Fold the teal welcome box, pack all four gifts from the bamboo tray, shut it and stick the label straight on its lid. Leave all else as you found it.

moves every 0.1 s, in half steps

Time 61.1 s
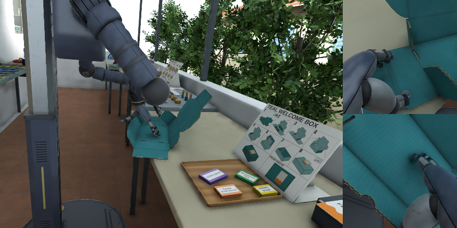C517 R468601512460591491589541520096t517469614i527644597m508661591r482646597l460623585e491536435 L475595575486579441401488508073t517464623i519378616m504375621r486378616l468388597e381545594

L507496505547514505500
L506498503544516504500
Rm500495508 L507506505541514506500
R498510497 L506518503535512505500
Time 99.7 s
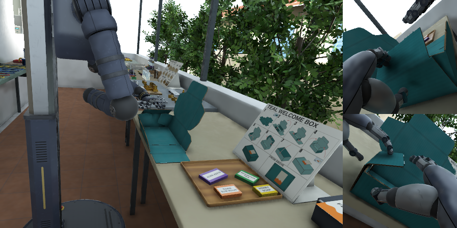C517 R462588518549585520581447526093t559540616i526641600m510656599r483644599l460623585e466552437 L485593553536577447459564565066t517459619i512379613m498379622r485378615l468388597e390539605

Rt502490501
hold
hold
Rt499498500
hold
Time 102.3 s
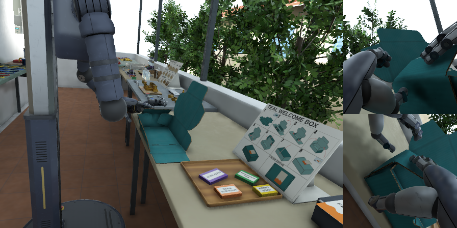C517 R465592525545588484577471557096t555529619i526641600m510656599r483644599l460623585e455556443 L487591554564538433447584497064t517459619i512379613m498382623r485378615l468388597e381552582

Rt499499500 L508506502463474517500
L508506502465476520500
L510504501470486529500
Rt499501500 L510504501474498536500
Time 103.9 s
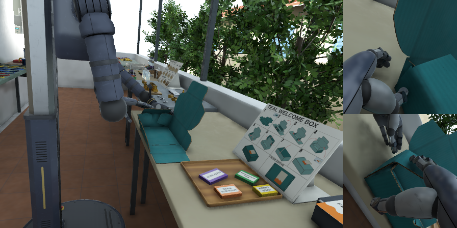C517 R465592525545588484577471557096t551529620i526641600m510656599r483644599l460623585e455557443 L500596555506542409400496492064t517459619i512379613m498382623r485378615l468388597e411530613

Rt499500500 L511498496510548501500
L509498492508544502500
L509498495505528501500
Rt499500501 L503500498503512501500
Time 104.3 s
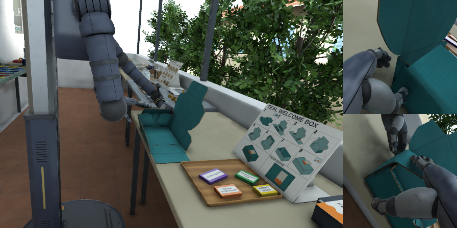C517 R465592525545588484577471557096t550530620i526641600m510656599r483645599l460623585e455556443 L501596554479547414402495521064t517459619i512379613m498382623r485378615l468388597e426526611

hold
hold
Rt499499500
hold
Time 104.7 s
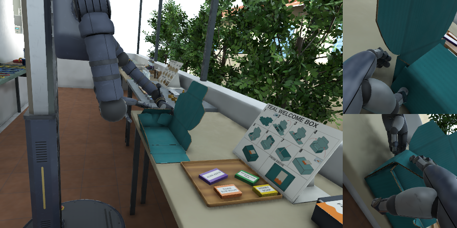C517 R465592525545588484577471557096t549529621i526641600m510656599r483645598l460623585e455556443 L500596554478547414403495522064t517459619i512379613m498382623r485378615l468388597e426526610

L499498498
Rt499501500
hold
hold
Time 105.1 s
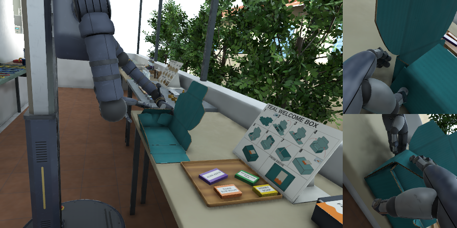C517 R465592525545588484576471557096t547529621i526641600m510656599r483645598l460623585e455556443 L500596554478547414403495522064t517459619i512379613m498382623r485378615l468388597e426526611

R510502501t499500500 L493500495497502495500
R518502503 L484498493493504492500
R521500504 L482498492493506492500
R519500505t499500501 L484498493495506491500
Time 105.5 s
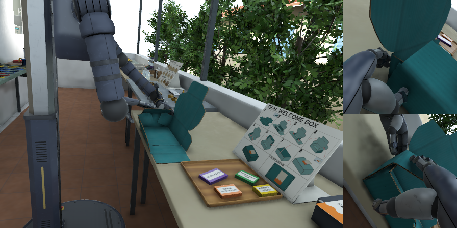C517 R467592525545588484576471558096t547529621i526641600m510656599r484645598l460623585e456556443 L498596553478545414403499524064t517459619i512379613m498382623r485378615l468388597e424527610

R519502505 L490498494497504495500
R518502503
R513500502t499499500 L500500500
hold
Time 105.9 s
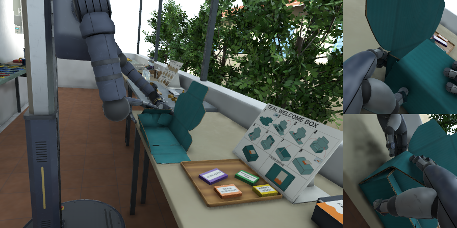C517 R471592526545588484577471557096t545529622i526641600m510656599r484645598l460623585e458556443 L496595552477544413404502526064t517459619i512379613m498382623r485378615l468388597e424528610

hold
Rt499501500
Rt499501500 L499500498
R505500501 L494500497499502498500
R511500503t499500500 L491500496501504497500
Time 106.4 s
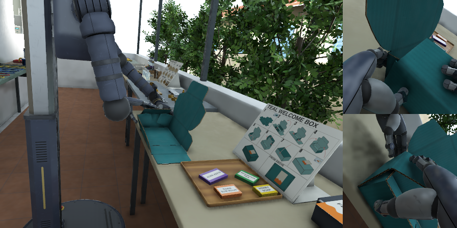C517 R472592527545588484577471557096t544529622i526641600m510656599r484645599l460623585e458556443 L496596552477544413404503527064t517459619i512379613m498382623r485378615l468388597e423528610

R514502504 L490500494500504496500
R515502503t499498501 L490500494
R515502503t499491501 L487502494501504497500
R515500503t500490500 L488502495501504497500
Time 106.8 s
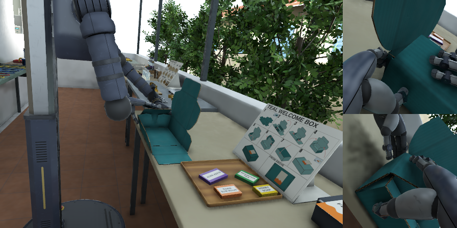C517 R475592527545588484577471557096t543522623i526641600m510656599r483644599l460623585e459555443 L493596551476545414405506530065t517459619i512378612m498381623r485378615l468388597e422528610

R516500504t500494500r500500501 L487502494500504496500
R514500504t500498500r500501499 L488500495m501502501
R508500502r500502497e509496504 L491500496
Rt500501500r500503497 L496500498500502500500
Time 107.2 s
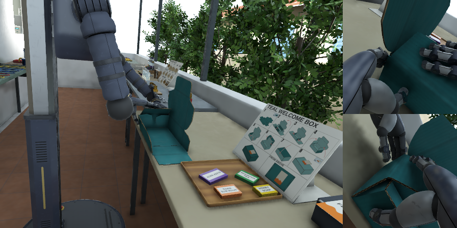C517 R477592528545588484576471558096t544515623i526641600m510656599r484645598l460623585e461555444 L492596550476546414405507530065t517459619i512378612m498380623r485378615l468388597e421529611

hold
R502502499
hold
hold
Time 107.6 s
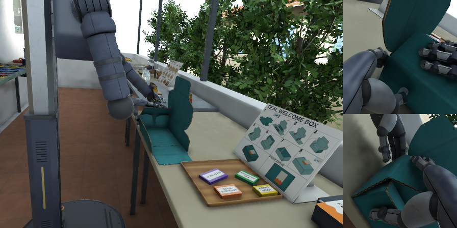C517 R477592528545588484577471558096t544514623i526641600m510656599r484647595l460623585e461555444 L492596550476546414405508531065t517459619i512378613m498380623r485378615l468388597e421529611

R507500500498502501500 L498500497
R515498498501506502500
R517500493513512511500 L498502497
R514506485525518523500 L498500497
